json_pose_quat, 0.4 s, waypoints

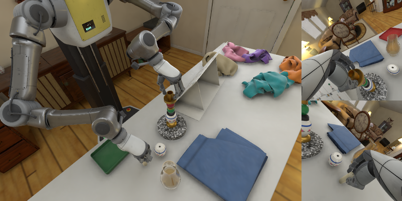R 595 -366 864, 0 0 -100, 99 10 0, 14, tips 16 33 134, 25 62 135, 6 64 135, -11 47 61. L 614 -128 1032, -1 -2 -100, -100 -5 1, 35, tips 14 -25 134, 25 -76 136, 7 -76 135, -11 -43 71. Camera 848 -564 1492, -44 56 -70, 85 51 -12
{"right": {"position": [0.595, -0.366, 0.864], "rotation": [0.000, 0.670, 0.742, -0.001], "gripper": 0.014, "thumb": [0.016, 0.033, 0.134], "index": [0.025, 0.062, 0.135], "middle": [0.006, 0.064, 0.135], "ring": [-0.011, 0.047, 0.061]}, "left": {"position": [0.614, -0.128, 1.032], "rotation": [0.009, 0.724, -0.690, 0.002], "gripper": 0.035, "thumb": [0.014, -0.025, 0.134], "index": [0.025, -0.076, 0.136], "middle": [0.007, -0.076, 0.135], "ring": [-0.011, -0.043, 0.071]}}

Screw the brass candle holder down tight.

{"right": {"position": [0.595, -0.365, 0.865], "gripper": 0.000, "thumb": [0.013, 0.041, 0.132], "index": [0.025, 0.058, 0.134], "middle": [0.006, 0.061, 0.134]}, "left": {"position": [0.614, -0.127, 1.032], "rotation": [0.001, 0.792, -0.610, -0.003], "gripper": 0.021, "thumb": [0.015, -0.032, 0.134], "index": [0.025, -0.070, 0.136], "middle": [0.007, -0.069, 0.136]}}
